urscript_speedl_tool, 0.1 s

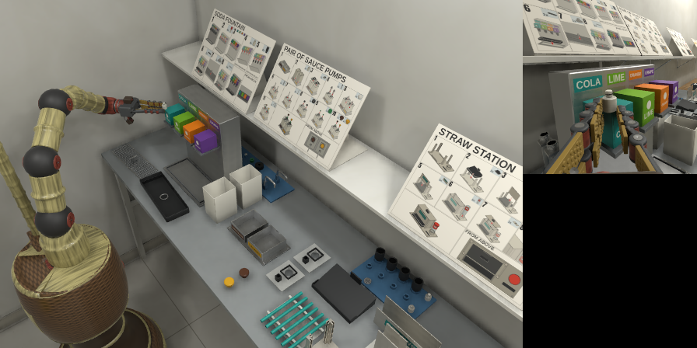R -460 1071 1688, 99 0 -14, -14 1 -99, 19. Base. Camera 1398, -1 65 76, 100 2 0

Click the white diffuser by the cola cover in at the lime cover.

speedl(in_tool([0.008, 0.017, -0.079, 0.09, 0.03, -0.02]), a=5)
rq_move(233)
set_base([0.000, 0.000, 0.00])
